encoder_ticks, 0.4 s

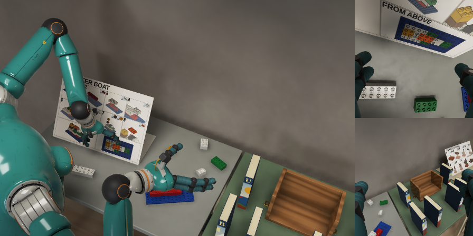R joints 27 74 44 135 -113 83 -52, 427 -381 536, 98 7 -21, 6 -100 -4, 126, tips 0 -75 146, 12 74 147, -12 74 147. L joints 123 58 -130 137 -125 54 78, 381 192 118, 34 7 -94, 76 -60 23, 116, tips 0 67 145, 12 -66 147, -12 -66 146. Torso joints 469. Base. Camera -47 -1016 1439, 40 62 -68, 87 -50 6
2355,2894,2549,3582,765,2988,1451,126,0,-75,146,12,74,147,-12,74,147,3445,2702,567,3609,631,2661,2932,116,0,67,145,12,-66,147,-12,-66,146,469,0,0,2048

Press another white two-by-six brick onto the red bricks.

2354,2894,2546,3583,762,2988,1453,126,0,-75,146,12,74,147,-12,74,147,3327,2495,635,3669,627,2893,3102,116,0,67,145,12,-66,147,-12,-66,146,469,0,0,2048
